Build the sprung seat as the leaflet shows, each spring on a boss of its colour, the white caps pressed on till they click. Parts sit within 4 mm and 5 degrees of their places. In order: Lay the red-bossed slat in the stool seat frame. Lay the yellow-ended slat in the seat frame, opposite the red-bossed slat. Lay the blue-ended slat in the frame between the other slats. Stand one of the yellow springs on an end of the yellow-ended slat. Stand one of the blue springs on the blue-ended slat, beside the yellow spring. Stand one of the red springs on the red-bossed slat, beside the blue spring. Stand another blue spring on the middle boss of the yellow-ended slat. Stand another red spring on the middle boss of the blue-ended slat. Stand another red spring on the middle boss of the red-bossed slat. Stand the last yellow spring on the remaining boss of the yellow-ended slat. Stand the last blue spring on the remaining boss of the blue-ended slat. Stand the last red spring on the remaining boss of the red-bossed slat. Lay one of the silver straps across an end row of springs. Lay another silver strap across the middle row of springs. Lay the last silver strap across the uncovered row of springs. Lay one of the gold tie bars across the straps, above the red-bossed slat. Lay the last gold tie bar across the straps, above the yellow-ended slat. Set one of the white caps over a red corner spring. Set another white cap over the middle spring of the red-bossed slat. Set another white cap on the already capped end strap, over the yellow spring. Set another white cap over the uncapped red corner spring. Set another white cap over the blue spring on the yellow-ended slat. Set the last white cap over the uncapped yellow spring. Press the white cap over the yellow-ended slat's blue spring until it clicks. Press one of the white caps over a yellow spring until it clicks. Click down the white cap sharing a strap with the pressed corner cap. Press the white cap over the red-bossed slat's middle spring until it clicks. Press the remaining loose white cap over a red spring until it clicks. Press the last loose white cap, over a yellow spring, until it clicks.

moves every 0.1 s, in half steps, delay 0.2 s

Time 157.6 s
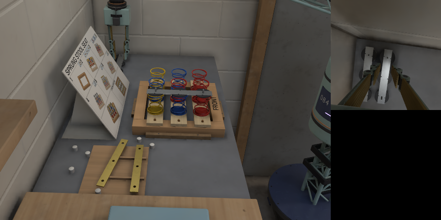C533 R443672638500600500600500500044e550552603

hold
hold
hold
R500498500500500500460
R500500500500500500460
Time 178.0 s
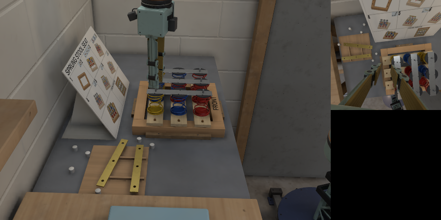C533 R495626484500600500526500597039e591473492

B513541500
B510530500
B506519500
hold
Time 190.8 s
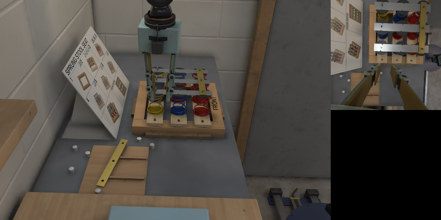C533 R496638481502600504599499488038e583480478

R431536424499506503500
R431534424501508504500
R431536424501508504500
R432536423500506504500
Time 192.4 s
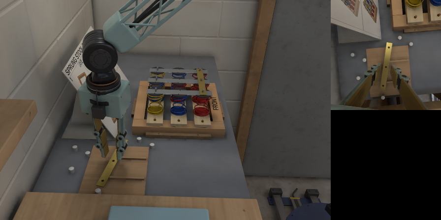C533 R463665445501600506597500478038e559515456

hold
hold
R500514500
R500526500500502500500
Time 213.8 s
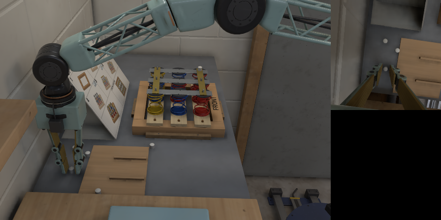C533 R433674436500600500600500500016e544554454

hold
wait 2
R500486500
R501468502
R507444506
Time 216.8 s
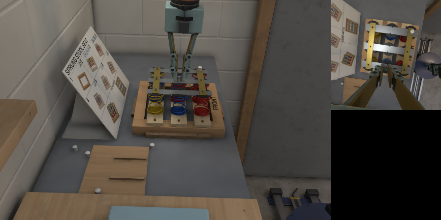C533 R519629512498600499600502500015e606461498

R562486558
R546514543
R528540530
R510546515
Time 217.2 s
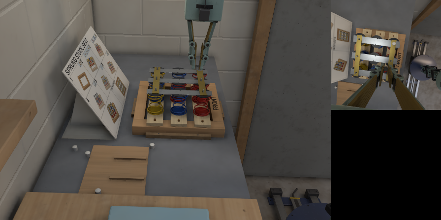C533 R535625525499600499600501500015e615456504

R502536506
R500524500
R500518500
R500510500
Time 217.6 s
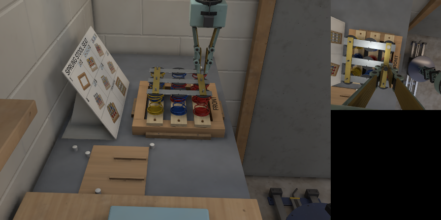C533 R536633527500600500600500500015e611460506

R500506500
hold
hold
R498500501
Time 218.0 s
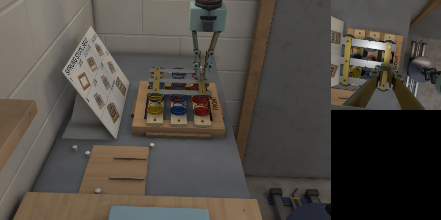C533 R537635527500600500600500500015e610460506

hold
hold
hold
hold
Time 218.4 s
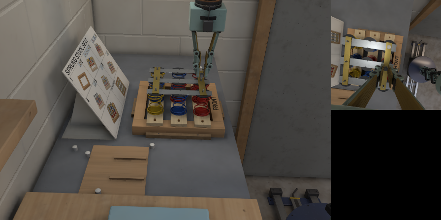C533 R536635527500600500600500500015e610460506

R500502500
R498506501
R498510501
R500512500
R500512500
R500500500
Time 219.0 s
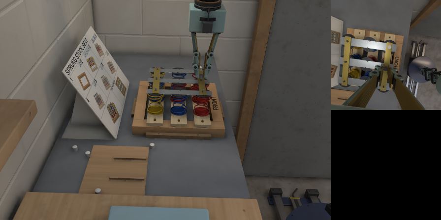C533 R536636527500600500600500500015e609461506

hold
hold
hold
hold
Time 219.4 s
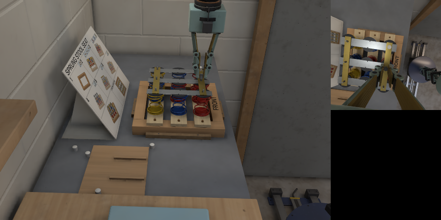C533 R536636527500600500600500500015e609461506

hold
R501500502
R501502502
R500506500
R500508500
hold
R500506500
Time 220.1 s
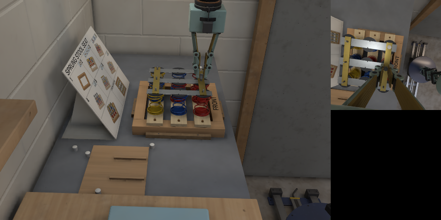C533 R536636527500600500600500500015e609461507

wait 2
R503506501
R502506499
R501506497
R499506498
hold
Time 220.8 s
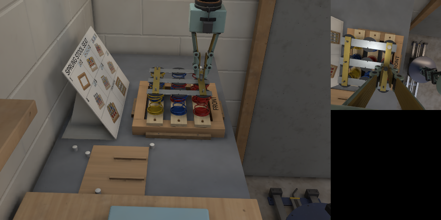C533 R536636527500600500600500500015e609461506

R497506499
hold
R498506501
R499506503
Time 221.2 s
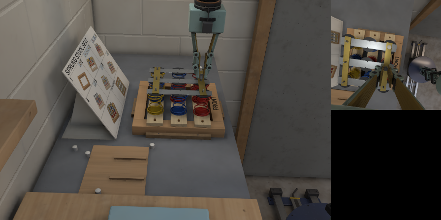C533 R536636527501600500600499500015e608461506

R500506504
hold
R501506504
R505506502
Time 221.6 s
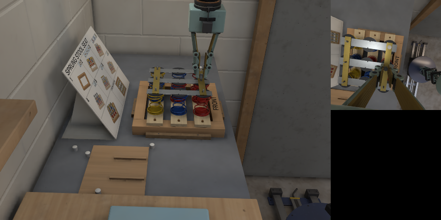C533 R536636528500600500600500500015e609461507

R504506500
R506506498
hold
R505506496
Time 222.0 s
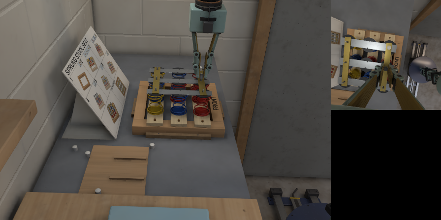C533 R536636528500600500600500500015e609461507

R502506493
hold
R497506497
R498502501
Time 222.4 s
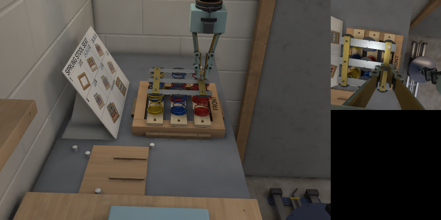C533 R537637527500600501600500500015e609461506

R501502502
R501504502
R500504500
R500506500
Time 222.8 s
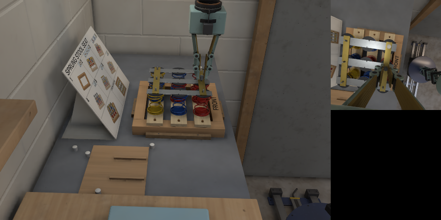C533 R537638527500600500600500500015e608461507

R500506500
R500506500
R500506500
R500508500
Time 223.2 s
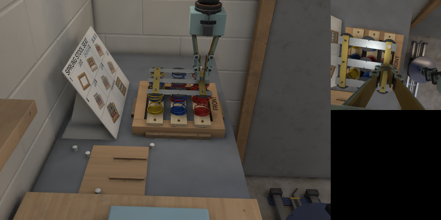C533 R537639527500600500600500500015e607462507

hold
hold
hold
hold
R500506500
hold
R500500500
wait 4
R500500500500500500515
hold
hold
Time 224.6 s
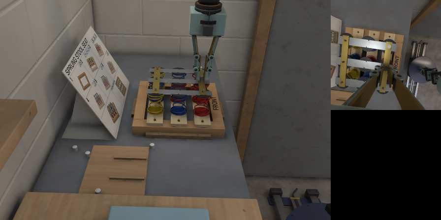C533 R537639527500600500600500500015e608462507

hold
hold
hold
hold
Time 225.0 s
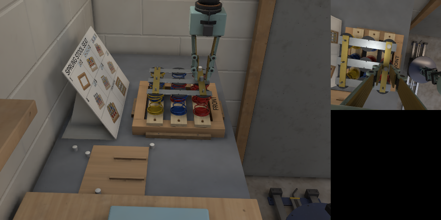C533 R537639527500600500600500500030e608462507

hold
R500486500
R497470497
R487454483500506500500
R477452468500512500500
R463464448500522500500
R451478433500530500500
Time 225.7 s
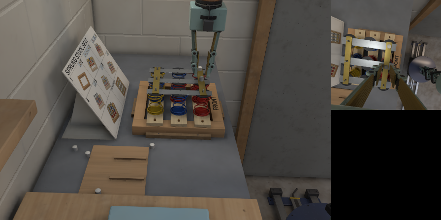C533 R534631524500600500600500496030e611459504

R441496422499536498500
R439506418498540501500
R441518417498540501500
R442532419499540503500
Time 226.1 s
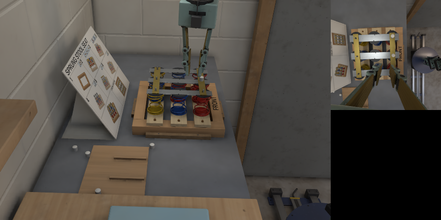C533 R525628511501600501597499475030e606461495

R441544424499540503500
R447552426497540503500
R447554428497538503500
R447556426497538503500
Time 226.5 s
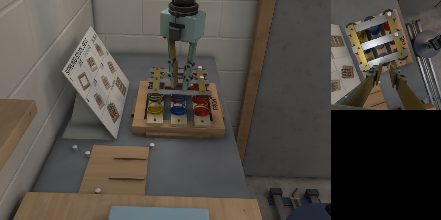C533 R511636493501600501584500445030e595469487

R446556426497540503500
R448556430497540503500
R449558434500538504500
R455560438500534504500
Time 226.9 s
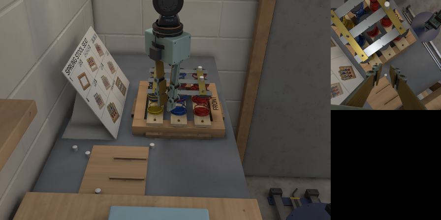C533 R502646479501600501567500426030e583480479

R469566456497524503500
R481568477497510503500
R491554493
R497534499
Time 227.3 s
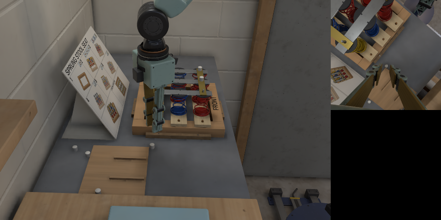C533 R493660468502600501550500413030e574491472

R501518502
R501510502
R500506500
hold
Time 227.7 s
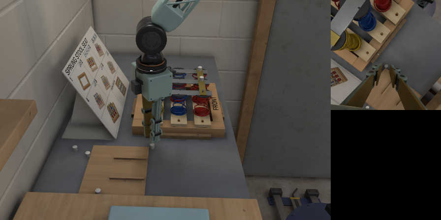C533 R493665468500600500550500413030e572493473

hold
R502514499
R503526501
R502534499
